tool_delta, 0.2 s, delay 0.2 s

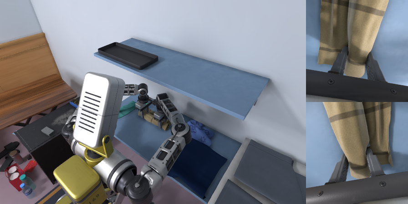R 38 858 834, 0 100 0, 65 0 76, 37. L -80 857 931, 0 100 0, -65 0 -76, 36. Base. Camera 873, -2 63 78, 100 3 0

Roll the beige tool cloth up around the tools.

R500500500500500500499 L500500500500500500503 B500500500
